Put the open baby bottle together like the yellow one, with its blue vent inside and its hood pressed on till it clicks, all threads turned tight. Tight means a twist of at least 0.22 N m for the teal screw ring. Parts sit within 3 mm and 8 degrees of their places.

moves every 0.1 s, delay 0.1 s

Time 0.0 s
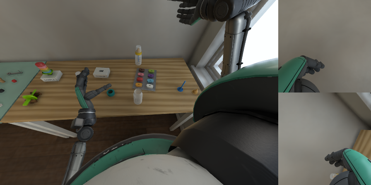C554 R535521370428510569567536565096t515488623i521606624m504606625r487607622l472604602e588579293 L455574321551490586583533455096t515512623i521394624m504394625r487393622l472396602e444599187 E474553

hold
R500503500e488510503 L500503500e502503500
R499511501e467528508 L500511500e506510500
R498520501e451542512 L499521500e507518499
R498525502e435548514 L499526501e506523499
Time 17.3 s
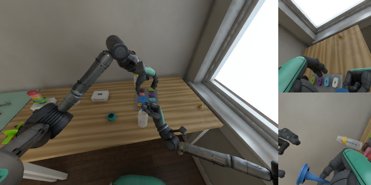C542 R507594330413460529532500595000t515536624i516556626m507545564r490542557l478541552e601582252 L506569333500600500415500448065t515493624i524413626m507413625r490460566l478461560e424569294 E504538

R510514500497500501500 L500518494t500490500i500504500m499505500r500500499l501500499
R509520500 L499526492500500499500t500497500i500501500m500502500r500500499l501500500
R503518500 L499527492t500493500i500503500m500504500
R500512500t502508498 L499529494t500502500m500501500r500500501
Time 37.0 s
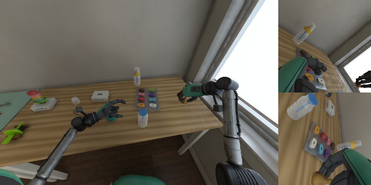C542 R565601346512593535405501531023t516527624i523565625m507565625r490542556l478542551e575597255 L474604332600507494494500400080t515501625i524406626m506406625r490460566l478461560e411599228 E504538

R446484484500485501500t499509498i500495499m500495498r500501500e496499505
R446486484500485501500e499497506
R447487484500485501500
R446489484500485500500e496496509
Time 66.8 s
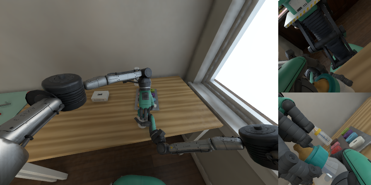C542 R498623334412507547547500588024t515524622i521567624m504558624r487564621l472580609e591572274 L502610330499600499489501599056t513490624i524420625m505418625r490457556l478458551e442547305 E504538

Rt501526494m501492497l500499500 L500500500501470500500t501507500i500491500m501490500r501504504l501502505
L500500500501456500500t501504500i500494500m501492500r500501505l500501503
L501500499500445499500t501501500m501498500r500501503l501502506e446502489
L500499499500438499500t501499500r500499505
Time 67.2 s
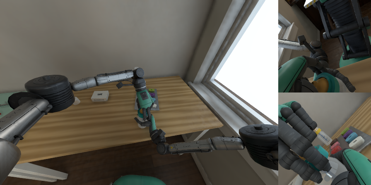C542 R498623334412507547547500588024t515523623i521567624m504558624r487564621l472579609e591572274 L503610330498600500438499579070t514496624i524412625m506410625r490459560l478460555e427547303 E504538

L500498499501438499500e445492482
L501498500501443499500l500500502
L502498500501448498500r500500502e467483486
L501500499501453498500
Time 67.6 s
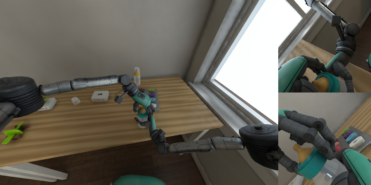C542 R499623334412507547548500588024t515523623i521567624m504558624r487564621l472579609e592572275 L503610330498600500401498511069t515495624i524412625m506411625r490459564l478461559e409543297 E504538

L501499500501456499500r500501501
L501500499500459499500r500501501e489500493
L501499499500458499500e491524491
L500500500500453499500e497543490
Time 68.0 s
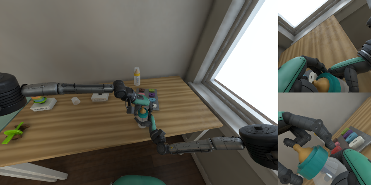C542 R498623334412507547548500588024t515523623i521567624m504558624r487564621l472579609e591572274 L503610330499600500411499454069t515495624i524412625m506411625r490460566l478461559e404543294 E504538

L500499503501447500500
L500499503501442500500
L500498502501440500500
Rm500493498l500499500 L500499501501447500500
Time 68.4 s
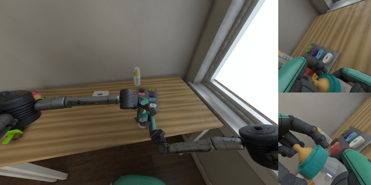C542 R498623334412507547548500588024t515523623i521567624m504558624r487564621l472579609e591572274 L503610330500600500467500406069t515495624i524412625m506411625r490460566l478461559e410555294 E504538

L500499501501458500500
L499500501501476501500
L499500500500490501500
hold
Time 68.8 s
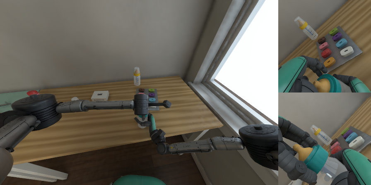C542 R498623334412507547548500588025t515523623i521567624m504558625r487564621l472579609e591572274 L503610331500600501505501400069t515495624i524412625m506411625r490460566l478461559e419560297 E504538

hold
hold
L500500499500501501500t500495500i500505500m500505500
hold
L500500500499501500500i500505500m500505500
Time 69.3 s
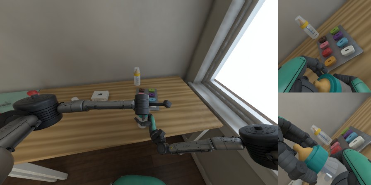C542 R498623334412507547548500588025t515523623i521567624m504558625r487564621l472579609e591572274 L503610330499600501505501400062t515492625i524415625m506415625r490460566l478461559e419560297 E504538

L500500500499501500500t500496500i500505500m500505500
L500500500499502500500t500501500i500505500m500505500
L500499500500503500500t500501500i500505500m500505500
L500499500500506500500i500505500m500505500
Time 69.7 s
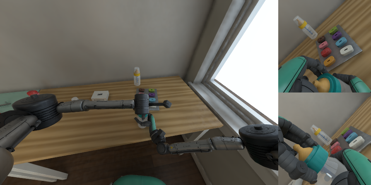C542 R498623334412507547547500588025t515523623i521567624m504558625r487564621l472579609e591572274 L503610330499600499502499400056t515492625i524421625m506420625r490460566l478461559e418560297 E504538

L500500500500510500500i500505500m500505500
L500500499500520500500t500493500i500503500m500503499e484491497
L500500499500531500500t501478498i499509499m500508498r500500498l501500498
L500500499499545501500t502464493i498515497m500514495r500500497
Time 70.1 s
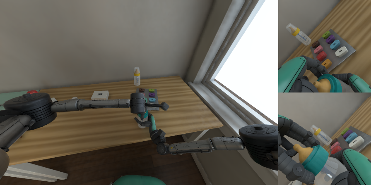C542 R498623334412507548548500588025t515523623i521567624m504558625r487564621l472579609e591572274 L503610330499600500476499403053t516491625i524423626m506423625r490460566l478461559e412556295 E504538

L500500499499554501500t502462491i498518496m500517494l501499497
L500500499499554500500t502461490i498521495m499520494r500500497e476477492
L499500499499550499500r500500497l501500498
L499500499499547499500t501462490r500500497l500500498
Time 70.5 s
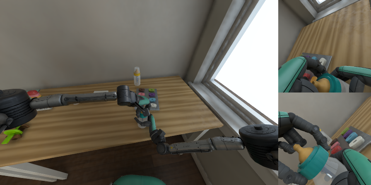C542 R498623334412507548548500588025t515523623i521567624m504558625r487564621l472579609e591572274 L503610330498600500419498442051t516488625i523423625m505423625r490460562l479460556e404549293 E504538

L499501499499545499500r500500497l500500498
L499501500499544500500
L499501500499547501500r500499497l500499498
L499501500499552501500
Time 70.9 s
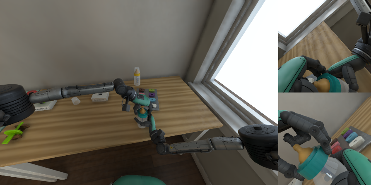C542 R498623334412507548548500588025t515523623i521567624m504558625r487564621l472579609e591573275 L503610330499600500400499500050t516488625i523423625m505423625r490460559l479460553e407549295 E504538

Rt501526494m501492497 L498501500498556501500
L498501500498560501500t500463490r499499499l500499498e547505519
L498501500499562501500
L498501500499563501500e559494517
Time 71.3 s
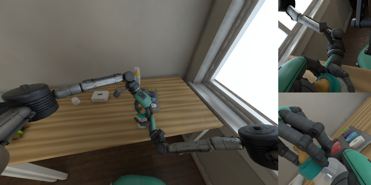C542 R498623334412507548548500588025t515523623i521567624m505558625r487564621l472579609e591572275 L503610330500600500430500571050t516488624i523422625m505422625r490458557l478458551e423551301 E504538

L498501500499559502500r500499499
L498501500500550502500e548489508
L499500500500536502500
L498500501500519502500
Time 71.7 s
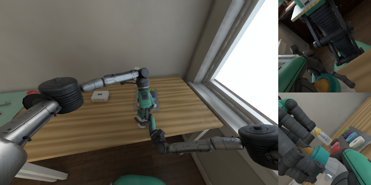C542 R498623334412507548548500588025t515523623i521567624m505558625r487565621l472579609e591572275 L503610330500600499491501600050t514488624i523423625m505423625r490458556l478458551e442548305 E504538

hold
L498500500501501501500
L499500500
hold
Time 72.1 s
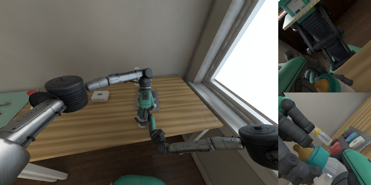C542 R498623334412507548548500588025t515523623i521567624m505558625r487565621l472579609e591572275 L503610330500600499497501600050t514489624i523423625m505423625r490458556l478458551e444548305 E504538

Lt502468493i499518496m501517495r500499500
Lt501486499i500508499m500508499
L499501500501499501500t500501500i500499500m499500500r500501500
L499501500501498501500t500501500m499499500r500501500
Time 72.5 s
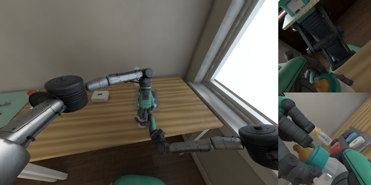C542 R498623334412507547548500588025t515523623i521567624m505558625r487564621l472579609e591572275 L503610330499600499496501600053t514490624i524422625m505422625r490457556l478458551e444548305 E504538

L499500501501497501500t500501500i499498500m500498500
L499500500500495500500t500502500i500498500m500498500
L499500500500491500500t501504500i500496500m500497500
L500501500500482500500t501507500i500490500m501491500r500502503l500501501
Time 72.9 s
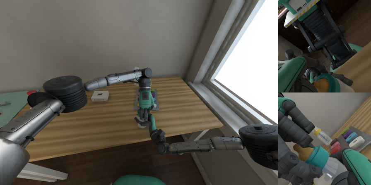C542 R498623334412507547547500588025t515523623i521567624m505558625r487564621l472579609e591572274 L502610330499600499489501599059t514492624i523419625m505418625r490458556l478458551e442548305 E504538

L501500500501472500500t501504500i500492500m501490500r500501506l500502505
L500500500501459500500t501501500i500496500m501494500r500501505l500502504e460502495
L500499500501447499500m501500500l501501506
L500499500501440499500m500502500r500500502
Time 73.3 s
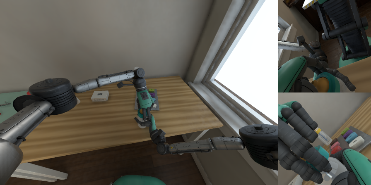C542 R498623334412507547547500588025t515523623i521567624m505558625r488564621l472579609e591572274 L503610330498600500441499581070t515496624i523412625m506410625r490460562l478461555e428549303 E504538

L500499500501438499500t500499500r500500502l501500504e445496482
Rt503526494i500488498 L500499500501442499500r500500502l500500502
L501499500501446499500r500500502
L501499500501450499500r500500502
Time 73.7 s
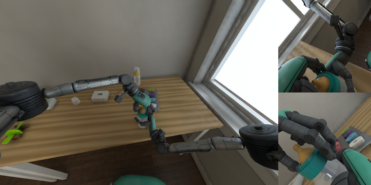C542 R499623334412507547548500588025t516523623i521568624m505558625r488564621l472579609e592572275 L503610331498600500401498513069t515495624i523412625m506411625r490460564l479461559e409547296 E504538

L501499500501454499500r500500502
L501499500501456498500e487503491
L501500499501455499500e493527489
L500500500501450499500e501545488
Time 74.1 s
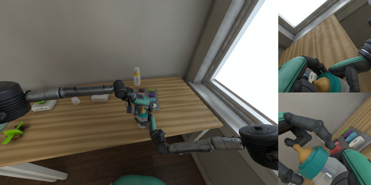C542 R498623334412507547547500588025t516523623i521568624m505558625r488564621l472579609e591572274 L503610330499600500416499446068t515495624i523412625m506411625r490460566l478461559e403549292 E504538

L499499502501444500500
L499499503501440500500
Rt500526494i499486497l501499500 L499498502502441500500
L499499500502449500500
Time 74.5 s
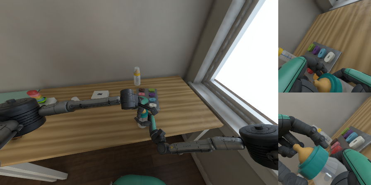C542 R498623334412507547548500588025t516523623i521568624m505558625r488564621l472579609e592572274 L503610331499600500470500405068t515495624i523412625m506411625r490460566l478461559e411562292 E504538

L499500500501462501500e531509510
L499501500500479501500
hold
hold
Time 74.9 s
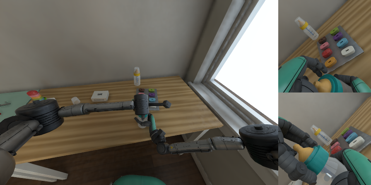C542 R498623334412507547548500588025t515523623i520568624m505558625r488564621l473579609e591572274 L502610331499600501504501400068t515495624i524412625m506411625r490460566l478461559e419564295 E504538

hold
Lt500499500i500501500m500501500
L501500498499501500500t500495500i500505500m500505500
hold
L501499498499501500500t500495500i500505500m500505500
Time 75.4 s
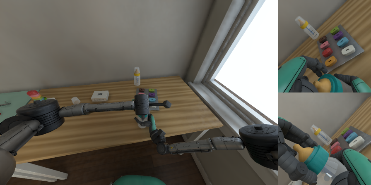C542 R498623334412507547548500588025t515523623i520568624m505558625r488564621l473579609e591572274 L502610331498600500504501400063t515493624i523415625m506414625r490460566l478461559e419564295 E504538

L500499499499502500500t501500500i500505500m500505500
L501499500499503499500t500501500i500505500m500505500
L500500500500506499500i500505500m500505500
L500500499500510500500i500505500m500505500
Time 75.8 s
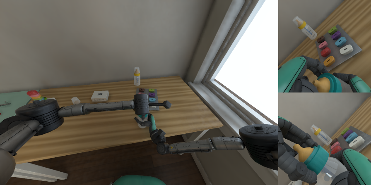C542 R498623334412507547547500588025t515523623i520568624m505558625r488564621l473579609e591572274 L503610330499600499500499400057t515492624i523420625m506420625r490460566l478461559e418564294 E504538

L500500499500520500500i501500500m500505500
L500500499499530500500t501486499i500506499m500506498r500500499e476488494
L500500499499544500500t502471496i499513498m500511496r500500497l501500497
L500501498499554500500t503461491i498519496m500516494
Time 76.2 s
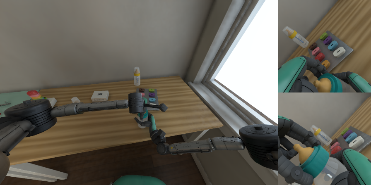C542 R499623334412507548548500588025t515523623i520568624m505558625r488564621l473579609e591572274 L503610330498600499469499405052t515490624i524422625m506423625r490460565l478461559e410560292 E504538

L500500498499557499500t502464492m500517495r500500497e476474495
L500500498499554499500t502463490i498522495m500520494r500500497l500500498e486461504
L500501499499549499500t503463491l500500498e497462509
L499500499499546500500r500500497l500499498
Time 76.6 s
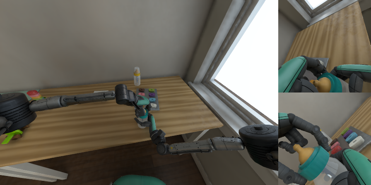C542 R498623333412507548548500588025t514523623i520567624m505558625r488564621l473579609e591572274 L503610330499600500413499452050t515488624i524422625m506423625r490460562l479461556e404547293 E504538

Rt503527493i500488497l499499500 L499501499499545500500
L499501499499548500500r500499497l500499498
L499501498499552501500
L499501498498557501500
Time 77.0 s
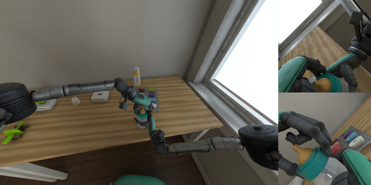C542 R498623334412507548548500588024t515523623i521567624m505558625r488564621l472579609e591573275 L503610330499600500401499513050t515488624i524422625m506424625r490459559l479459553e410549296 E504538

L498501499498560501500r499499498l500499498e549505519
L498501499499562501500
L498501499500563501500e559493516
L498501499499557501500m500519495r500498499
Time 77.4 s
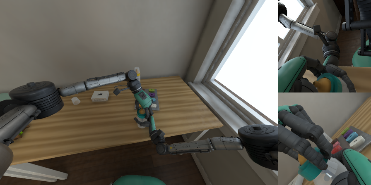C542 R498623334412507548548500588024t515523623i521567624m505558625r488564621l472579609e591573274 L503610330500600500442500581050t515488624i524422625m506424625r490458556l478458551e431550303 E504538

L498501500500547502500e545490507
L498501500500532501500
L498501501501516501500
hold
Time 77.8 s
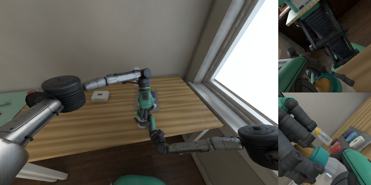C542 R498623334412507547548500588024t515523623i521567624m505558625r488564621l472579609e591573275 L503610329500600498496502600050t514488624i524423625m506424625r490457556l478458551e443548305 E504538

hold
hold
L500500500500500500500
hold
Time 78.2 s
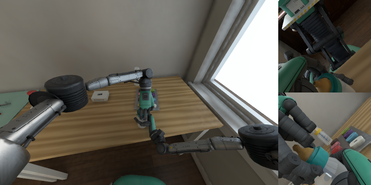C542 R498623334412507547548500588024t515523623i521567624m505558625r488564621l472579609e591573275 L503610329500600499498501600050t514488624i524422625m506424625r490457556l478458551e444548305 E504538

hold
hold
L500500500500500500500t505462490
hold
Rt501526494l501498500
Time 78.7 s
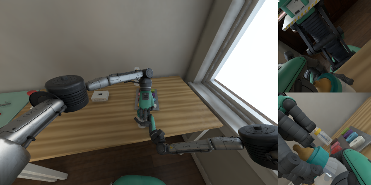C542 R498623334412507547548500588024t516523623i521567624m505558625r488564621l472579609e591572275 L503610329500600497498503600050t515488624i524423625m506424625r490457556l478458551e445548305 E504538

hold
Lt505464492i498520496m500518495
L499500500501499501500t502482498i499510499m500509498
L498501500502498501500t499500500i500499500m500500501
L498501501502497501500t500501500m500499500
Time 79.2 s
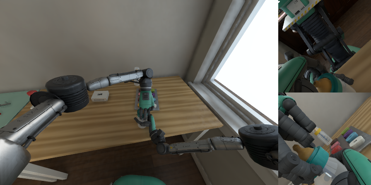C542 R498623334412507547547500588025t515523623i521567624m505558625r488564621l473578609e591572275 L503610329500600498498502600052t514490625i524422625m506423625r490457556l478458551e444548305 E504538

L498501501502496501500t501501500i500498500m500498500
L499501501501494501500t501501500i500498500m500498500
L499501500501492500500t501503500i500497500m500498500
L500500500501484499500t501507500i500492500m501491500r500501502l500501501
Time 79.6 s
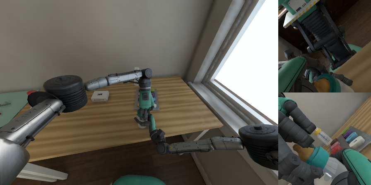C542 R498623334412507547548500588025t515523623i521567624m505558625r488564621l473578609e591572274 L502610330499600499491501600057t514492625i524419625m505420626r490457556l478458551e442548305 E504538

L500500500501474500500t501505500i500492500m501489500r500502506l501502505
L501500501501461500500t500502500i500495500m501492500r500502504l500501504e464503495
L501500501501449499500t500499500m500498500r500502507l500501503
L500499501501441499500l501502503e443500486
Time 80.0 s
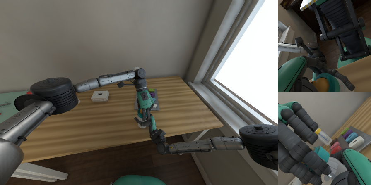C542 R498623334412507547548500588025t515523623i521567624m505558625r488564621l473578609e591572274 L503611330498600500445499583070t515496625i524412625m506410626r490459561l478460555e429549303 E504538

L500499500501438499500t500499500r500501505
L501498500501440498500m500501500r500500502l501501503e450491482
L501499500501445498500
L500499501501449498500
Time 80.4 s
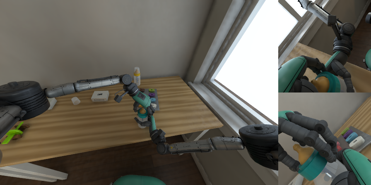C542 R498623334412507547547500588025t515523623i521567624m505558625r488564621l473578609e592572275 L503611331498600500401498517068t515495625i524412625m506411626r490460566l479462558e410547297 E504538

L500499500501453499500l500499501
L501499499501456499500e486499491
L501499499501456499500e492521490
L500499500501451499500e498543487
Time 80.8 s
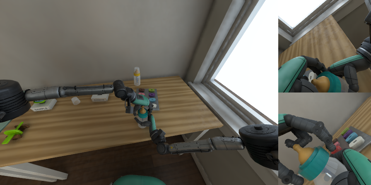C541 R498623334412507547548500588025t515523623i521567624m505558625r488564621l473578609e591572274 L503611331498600500410499456068t515495625i524412625m506411626r490460566l479461559e403547293 E504538

L499500502501445499500
L499499503501440500500
L499499502502440500500
L499499500501447500500
